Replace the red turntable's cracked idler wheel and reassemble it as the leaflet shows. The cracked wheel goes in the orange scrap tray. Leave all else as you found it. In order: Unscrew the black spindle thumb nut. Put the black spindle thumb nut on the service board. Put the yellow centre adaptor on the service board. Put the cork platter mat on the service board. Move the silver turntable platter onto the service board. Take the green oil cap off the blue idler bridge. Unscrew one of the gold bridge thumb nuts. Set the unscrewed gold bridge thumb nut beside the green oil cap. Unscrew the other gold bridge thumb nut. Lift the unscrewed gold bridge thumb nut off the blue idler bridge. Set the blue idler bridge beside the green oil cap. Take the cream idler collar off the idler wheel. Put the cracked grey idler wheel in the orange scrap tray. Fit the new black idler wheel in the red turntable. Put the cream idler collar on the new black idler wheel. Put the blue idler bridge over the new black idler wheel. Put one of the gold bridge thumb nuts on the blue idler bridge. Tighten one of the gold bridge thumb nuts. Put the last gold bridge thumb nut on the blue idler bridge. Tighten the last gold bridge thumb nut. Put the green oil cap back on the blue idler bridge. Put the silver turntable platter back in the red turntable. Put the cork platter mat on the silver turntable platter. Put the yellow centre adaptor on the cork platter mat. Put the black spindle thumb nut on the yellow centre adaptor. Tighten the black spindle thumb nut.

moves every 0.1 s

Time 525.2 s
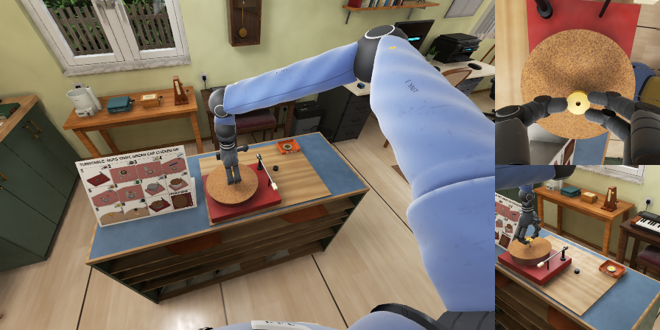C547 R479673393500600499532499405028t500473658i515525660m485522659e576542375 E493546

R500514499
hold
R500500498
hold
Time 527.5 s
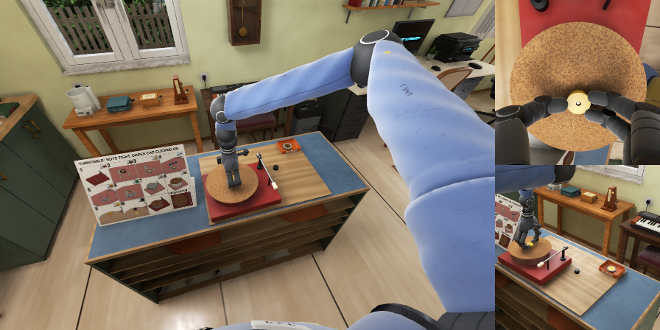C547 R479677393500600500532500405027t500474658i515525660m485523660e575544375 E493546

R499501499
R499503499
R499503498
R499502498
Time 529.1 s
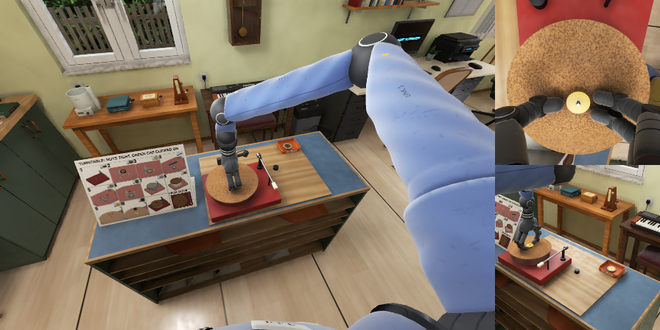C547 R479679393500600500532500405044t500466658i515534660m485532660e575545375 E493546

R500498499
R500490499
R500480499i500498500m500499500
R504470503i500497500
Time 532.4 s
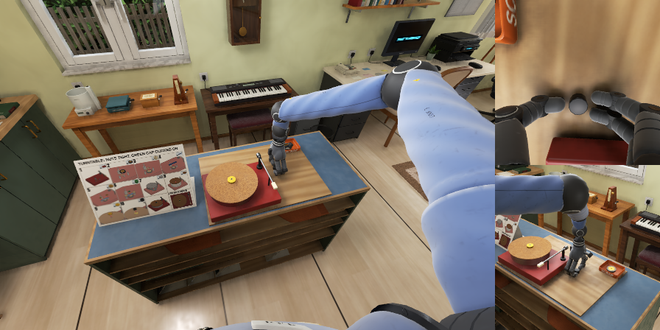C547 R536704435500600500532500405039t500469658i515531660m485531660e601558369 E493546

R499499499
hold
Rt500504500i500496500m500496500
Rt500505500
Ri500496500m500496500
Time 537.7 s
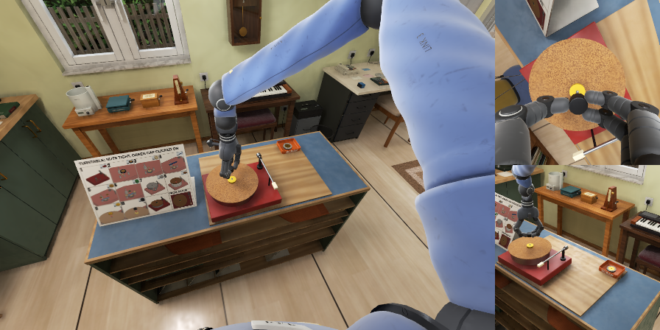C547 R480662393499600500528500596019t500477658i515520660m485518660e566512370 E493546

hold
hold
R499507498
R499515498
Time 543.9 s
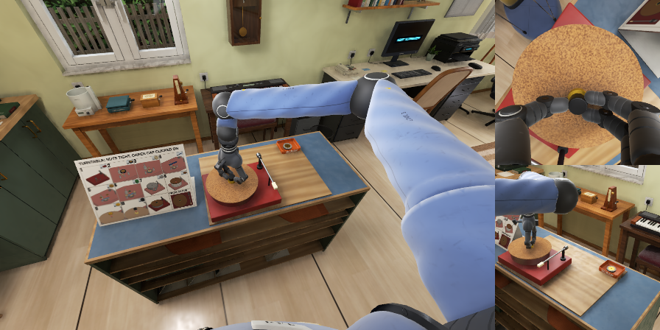C547 R480676394500600500419500559020t500476659i515520659m485518660e583567374 E493546

R499500499501545500500e498496501
R500499498501547500500
R500499498500547500500
R500500499500531500500
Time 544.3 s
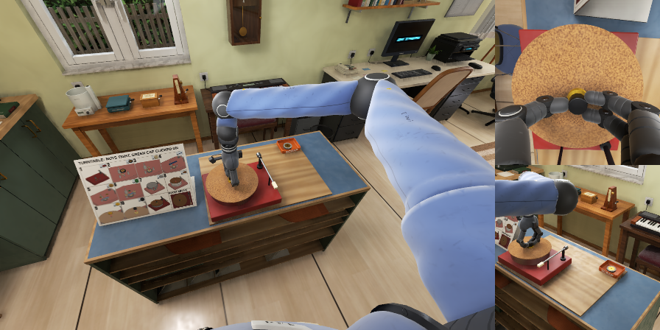C547 R481675393500600500480500598020t500476659i515520659m485518659e584567374 E493546

R499500499500513500500
hold
hold
R499498499e498492501
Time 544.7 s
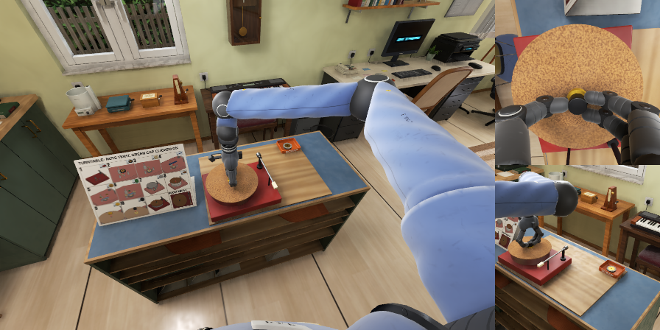C547 R480675393500600500485500599020t500476659i515520659m485518659e584568374 E493546

R499497499e499488501
Re499490501
hold
hold
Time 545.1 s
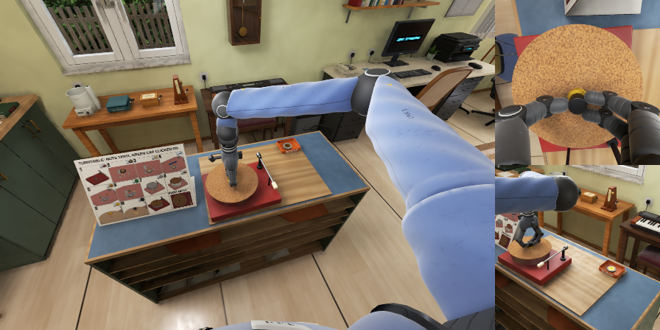C547 R481675393500600500484500599020t500476659i515520659m485518659e583565374 E493546

hold
R498497499500499500500t500504498i500496498m500497499
R498497499500496500500t500502500i500499500m500499500e497493501
R498497499500487500500t500499500i500501500m500501500e498487501
R498497499500477500500t500498500i500502500m500503500
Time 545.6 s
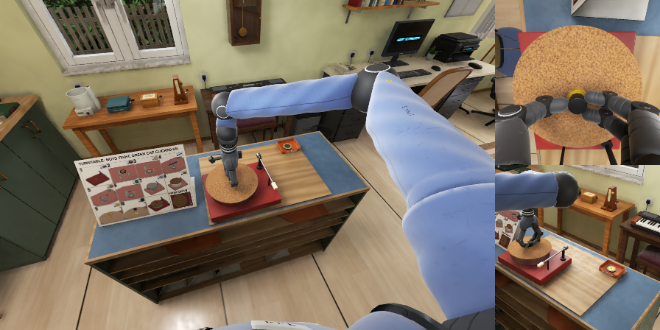C547 R480675393500600500472500596022t500475660i515520660m485518659e582562374 E493546

R498498499500465500500t500497499i500504500m500504500
R499498499500456500500t500496500i500505500m500505500
R500499499500451500500t500493500i500507500m500508500e498488501
R500499499500449500500t500497499
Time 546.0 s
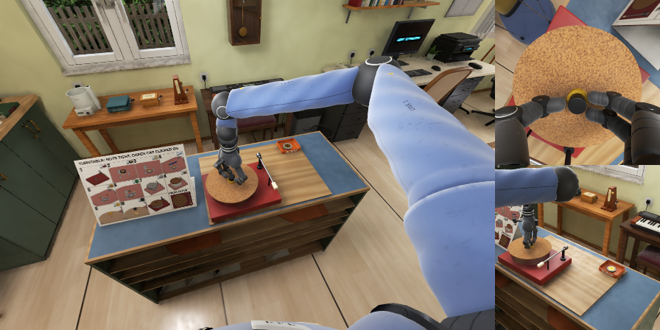C547 R480675393500600500420500559034t500469659i515526660m485525659e581557374 E493546

R499498499500450500500t500499499m500505500
R499499498500449499500
R499498499500448499500t500501500e494484501
R499498499499449500500
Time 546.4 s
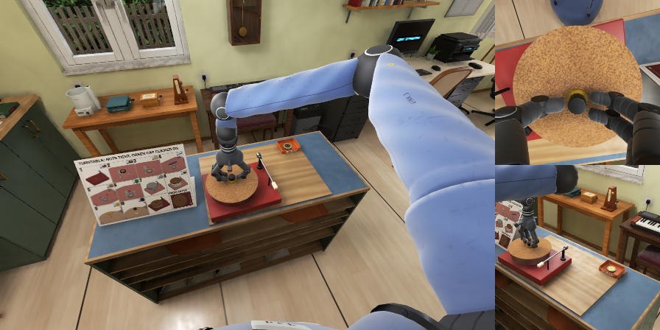C547 R480675393500600500401500489037t500469658i515528660m485529660e579551375 E493546

R500498499499449500500e495483500
R499499499500449500500
R499499499500449500500
R499499498500448500500e493484500
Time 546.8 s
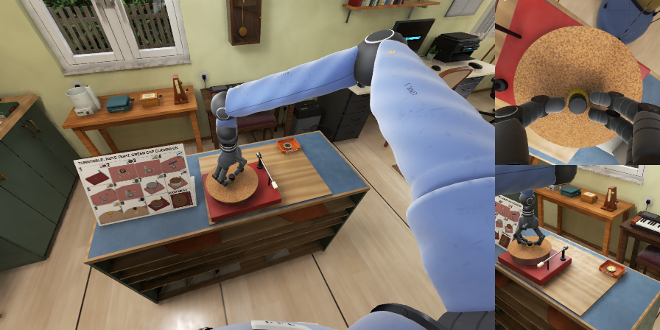C547 R480674393500600500435500424036t500469658i515528660m485529660e577544375 E493546

R499498499500449500500
R499497499500449500500
R500499498500449499500e493484499
R499499499500449500500
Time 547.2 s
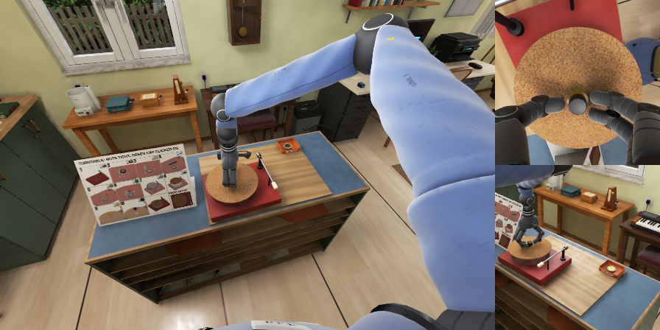C547 R480674393500600500505500400036t500469658i515528660m485529660e574536375 E493546

R498498499500449500500
R499498499500449500500e490483499
R500499498500449500500
R499498499500450500500
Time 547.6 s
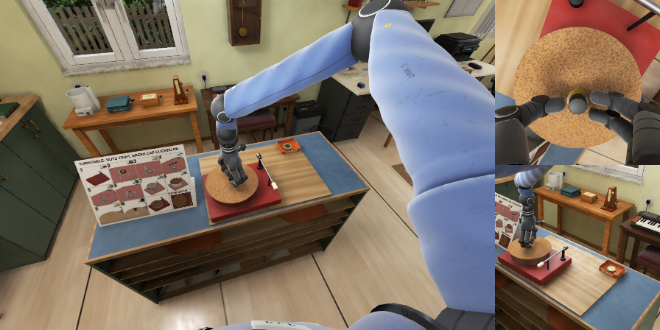C547 R480675393500600500572500430036t500469658i515528660m485529660e570529374 E493546

R499499499500449500500e487482497
R499498500500449500500
R499498499500450500500
R500498499500449500500
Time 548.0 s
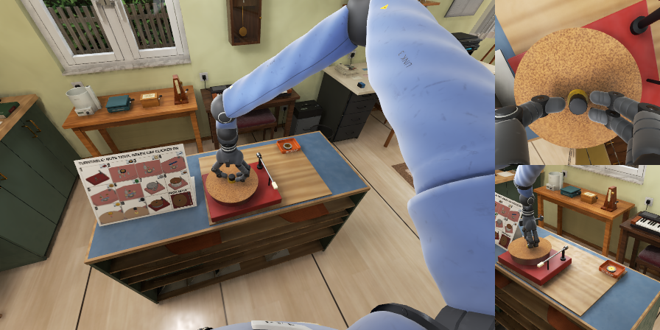C547 R480675393500600500600500497036t500469658i515528660m485529660e564521373 E493546

R500499498500449499500e483484497
R499498499500449500500
R498498499500448500500e481482495
R499499499500447500500
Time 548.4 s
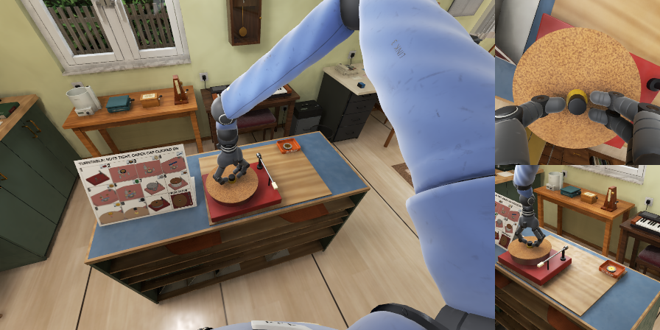C547 R480675393500600500574500567036t500469658i515528660m485529660e557513371 E493546

R499498498500448500500
R500498499500447500500e480484494
R500499499500455499500
R499498499500474500500
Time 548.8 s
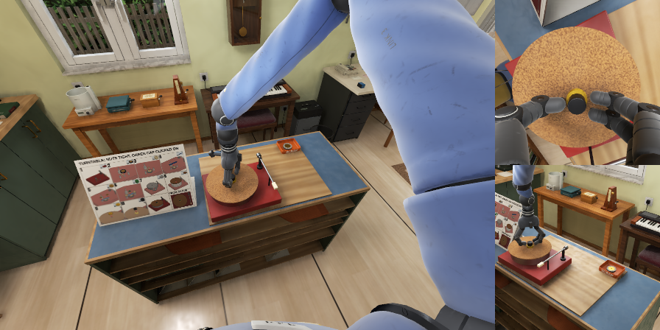C547 R480675393500600500515500599036t500469658i515528660m485529660e548505368 E493546

hold
hold
hold
R499500499t500505500i500495500m500496500e502508503
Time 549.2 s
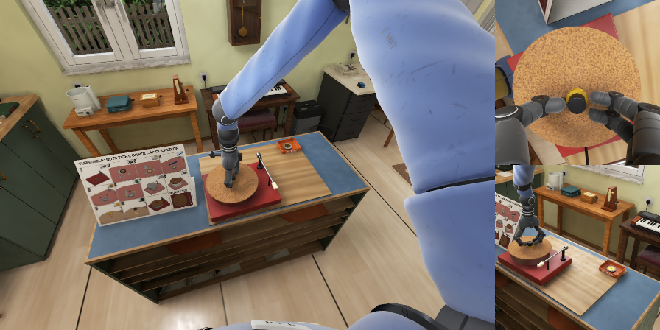C547 R480675393500600500513500599036t500470658i515528660m485529660e548504368 E493546

Re505510504
R499500499t500505500m500496500
Ri500496500m500496500
R499499499500502500500t500497500i500496500m500496500
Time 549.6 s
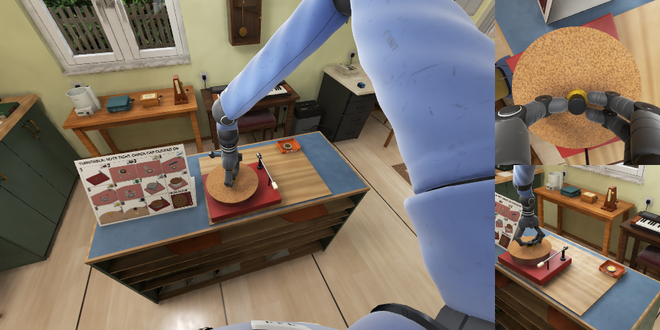C547 R480675393500600500513500599026t500474659i515523660m485523660e550506368 E493546

R499499499500507500500t500497500i500496501m500496501
R499500499500524500500i500496501m500496501
R499499499500541500500i500495500m500495500
R500499499500550500500i500495500m500495500
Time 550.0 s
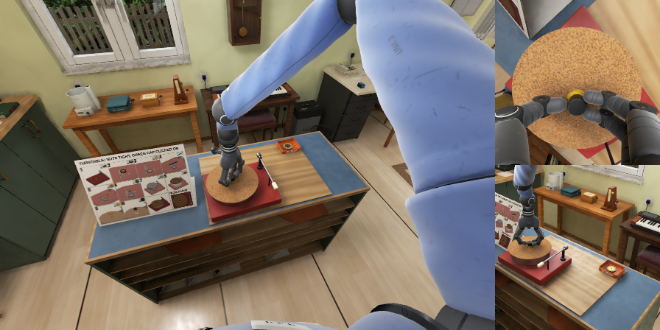C547 R480675394499600500553500585024t500471659i515517660m485519660e554510370 E493546

R500499498500551500500i500495500m500500499
R499499498500551500500t500503500i500499500m500499500
R498499497500552499500t500505499i500499499m500498499e513523506
R498499497500552499500t500507498i500497498m500495498
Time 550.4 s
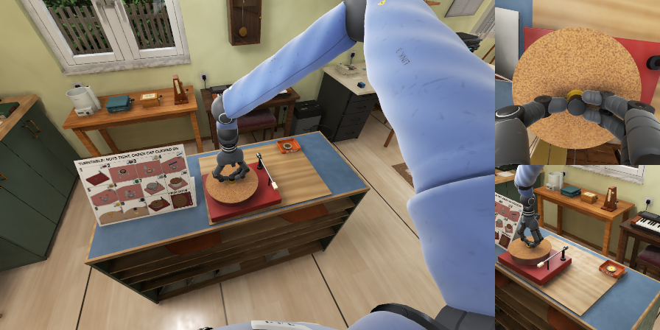C547 R480675393500600499597500526021t500474659i515516661m485519660e562518372 E493546

R498500497501552500500t500508497i500494497m500493497e513520504
R498500498501552500500i500494496
R498499498500552500500
R498499498500551500500
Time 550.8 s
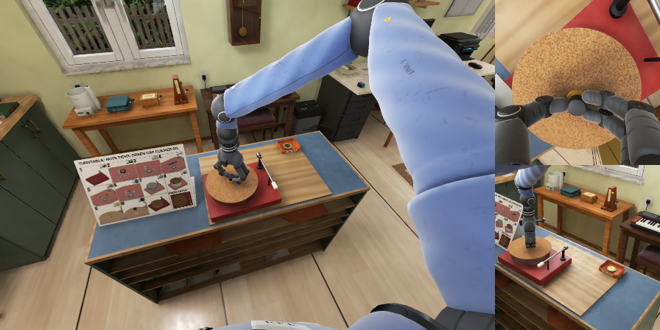C547 R480675393500600499588500452019t500475658i515516660m485519660e568526374 E493546

R498500498501551500500e511521503
R497499498501552500500
R497499499500552500500
R497499499500552500500e508522502
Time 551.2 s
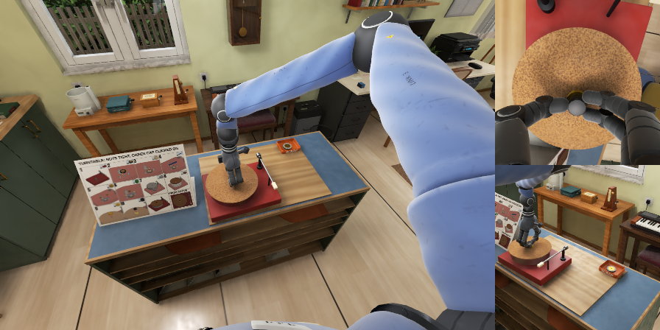C547 R481675393500600499539499408019t500475658i515516660m485519660e573535375 E493546

R497499499501551500500
R497499499501552500500e507518501
R497499500501551500500
R497499500501550500500
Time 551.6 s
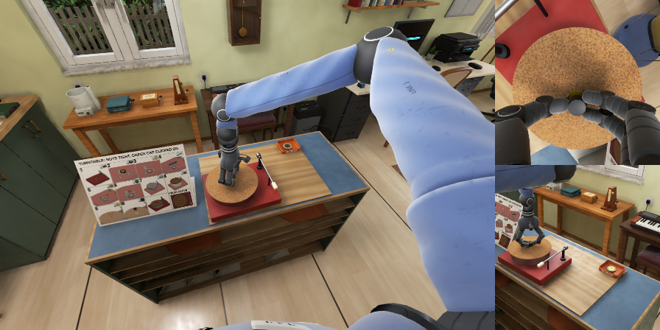C547 R480675393500600500465499406019t500476658i515516660m485519660e576543375 E493546

R498499500501550500500e506518500
R498500501500549500500
R498499501500549500500
R498499501501550499500e503516501
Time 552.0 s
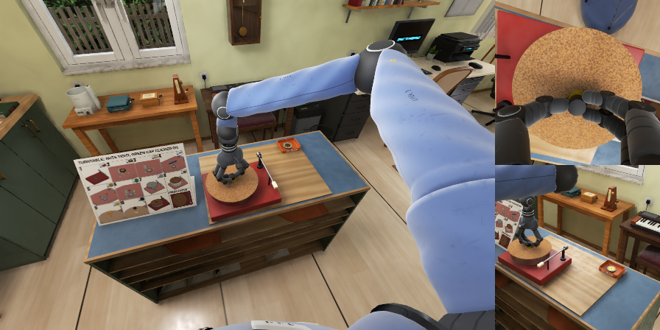C547 R480674393499600500408499462019t500476658i515516660m485519660e580549375 E493546

R499500501501550499500
R499500501500549500500
R499499501500550500500e504514499
R500499501500549500500
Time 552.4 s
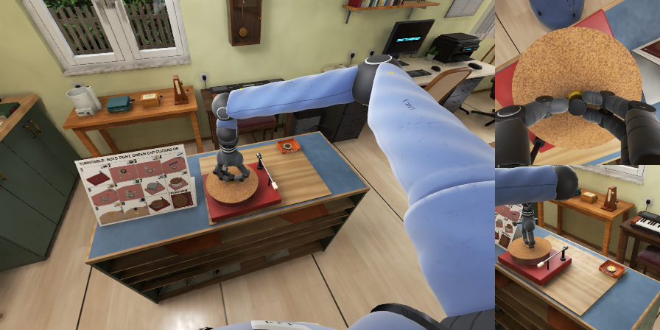C547 R480676393499600500406500533019t500475658i515516660m485519660e581557375 E493546

R500500500501549499500
R500499500501550499500e502515499
R500499500500549500500
R500500500500549500500e502513499
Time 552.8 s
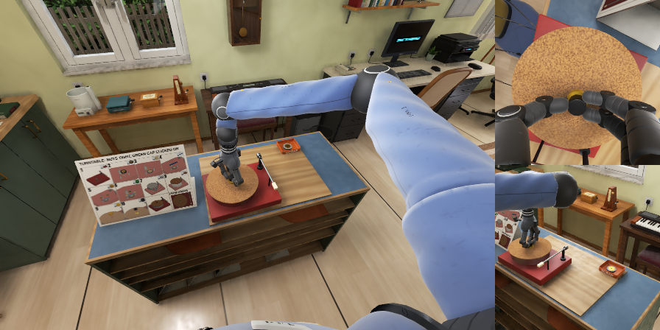C547 R480676393500600500451500587019t500475658i515516660m485519660e583563374 E493546

R501499499500536500500
R501499499500518500500
hold
hold
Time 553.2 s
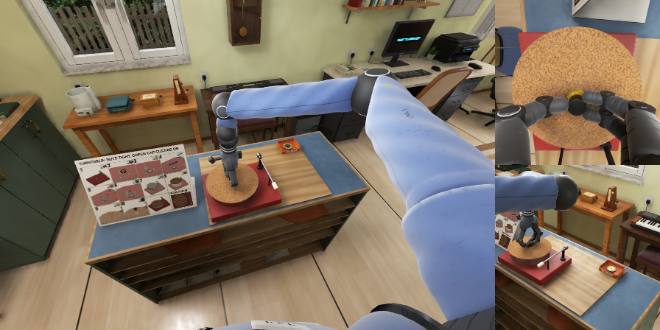C547 R480676393500600500475500597019t500475658i515516660m485519660e583564374 E493546

R499499499500498500500t500504498i500496498m500495497e497495501
R498498498500495500500t500501499i500499499m500498499e494490502
R498498498500487500500t500499500i500501500m500501500e494490502
R499497499500476500500t500498500i500502500m500502500
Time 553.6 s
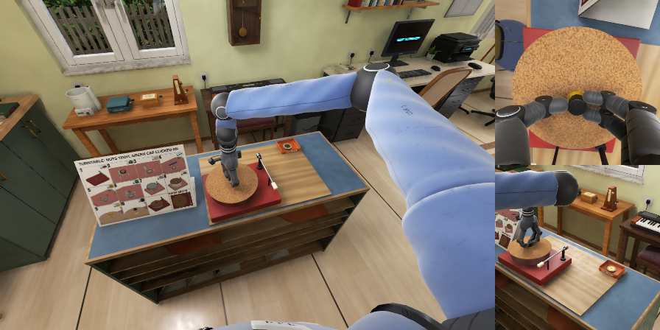C547 R480676393500600500463500593021t500474658i515517660m485519660e582561374 E493546

R499497499500464500500t500496500i500504500m500504500
R499498499500455500500t500496500i500506500m500506500e496488502
R498499498500451499500t500493500i500510500m500509500
R499498499500451500500t500498500
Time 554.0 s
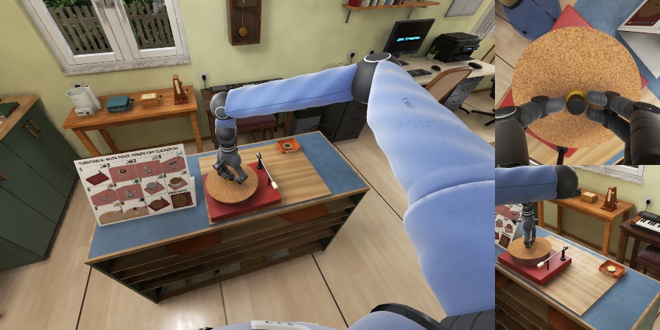C547 R479675393500600500419500559032t500469658i515523660m485525661e580556375 E493546

R499498499499450500500m500504500
R500499499499451500500e496483501
R499499499500450500500i500501500
R499498499500450500500
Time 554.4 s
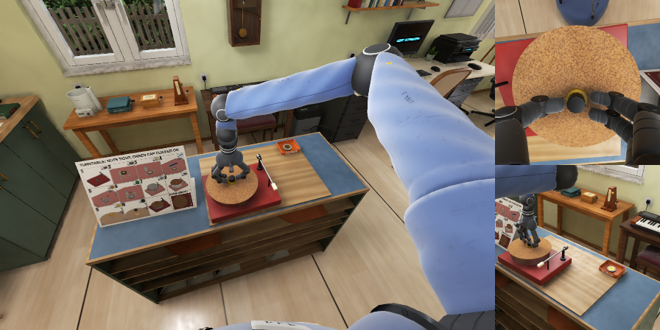C547 R480677393500600500402500480037t500469658i515529660m485529661e578551375 E493546

R500500498500451500500
R499498499500451500500e494485500
R500499499500451500500
R499497499500451500500
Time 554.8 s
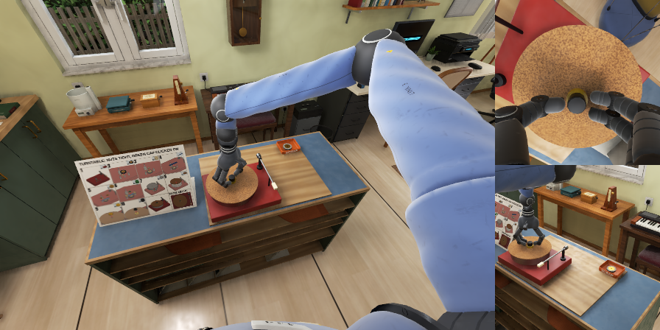C547 R480676393500600500440499420037t500469658i515529660m485529661e576544375 E493546

R500498499500450500500e492483499
R500499499500448500500
R499498499500448500500
R499498499500449500500e490483499
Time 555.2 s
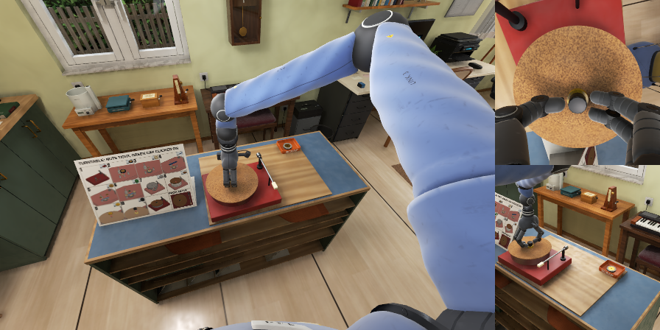C547 R480675393500600500511500401037t500469658i515529660m485529661e573535375 E493546

R499499499500449500500
R499499499500449500500
R499498499500449500500e488484498
R500498499500448500500
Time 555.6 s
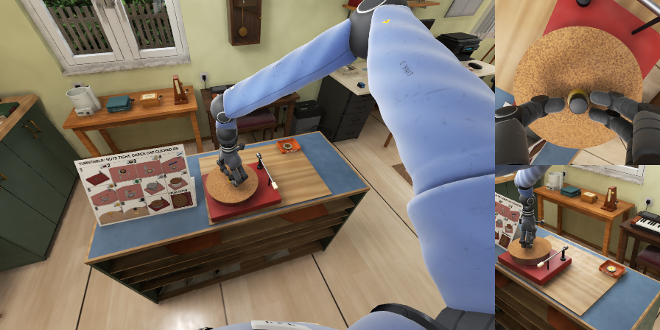C547 R480675393500600500576500435037t500469658i515529660m485529661e568527374 E493546

R500498499500448500500e486481497
R499498498500448500500
R499498499500449500500
R500499499500449500500e485484496
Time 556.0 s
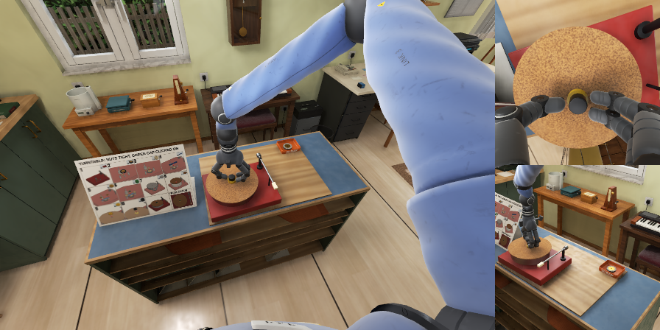C547 R480675393500600500600500505037t500469658i515529660m485529661e562519372 E493546

R499498499500448500500
R499498499500448500500
R499498499500448500500e481483495
R500499499500448500500
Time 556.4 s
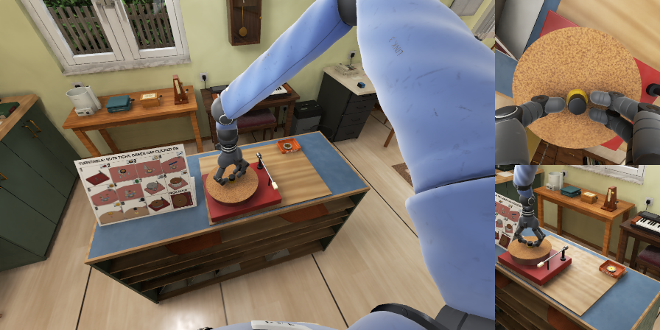C547 R480675393500600500569500573037t500469658i515529660m485529661e555511370 E493546

R499498499500447500500
R499499498500448500500
R499498499500462500500
R500499499500483500500
